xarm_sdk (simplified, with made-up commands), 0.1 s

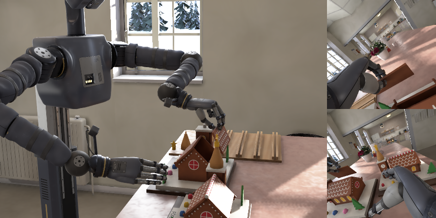R 533 -235 1024, 13 89 -44, 98 -4 20, 96, tips 15 -12 123, 21 106 124, 4 106 125, -13 107 122, -28 104 102. L 616 88 1090, 47 15 -87, -84 -22 -50, 1, tips 15 -38 124, 24 -54 125, 7 -54 125, -10 -42 56, -22 -42 51. Base. Camera 1211 -1238 1480, -51 83 -22, 85 52 -2
right.set_servo_cartesian([533.2, -234.6, 1024.1, 155.8, -60.9, 108.9])
right.set_gripper_position(850)
right.move_thumb(15.0, -12.0, 123.1)
right.move_index(21.1, 105.7, 124.2)
right.move_middle(4.0, 106.4, 125.3)
right.move_ring(-12.5, 106.7, 121.6)
right.move_little(-28.1, 104.4, 102.2)
left.set_servo_cartesian([615.9, 88.0, 1090.5, -150.2, 1.3, -74.5])
left.set_gripper_position(5)
left.move_thumb(15.2, -38.3, 123.7)
left.move_index(24.2, -53.7, 125.0)
left.move_middle(6.6, -54.1, 125.3)
left.move_ring(-9.8, -42.0, 56.2)
left.move_little(-21.9, -41.9, 50.8)
base.move(0.0, 0.0, 0.0)

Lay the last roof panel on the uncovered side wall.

right.set_servo_cartesian([533.0, -234.6, 1024.1, 155.8, -60.9, 109.0])
right.move_index(21.1, 105.6, 124.3)
right.move_ring(-12.6, 106.7, 121.6)
left.set_servo_cartesian([605.1, 48.5, 1084.9, -153.1, 0.0, -75.0])
left.set_gripper_position(0)
left.move_thumb(17.5, -56.8, 116.5)
left.move_index(21.5, -43.5, 120.6)
left.move_middle(5.1, -43.6, 119.7)
left.move_ring(-9.9, -42.2, 56.0)
left.move_little(-21.2, -41.1, 51.4)
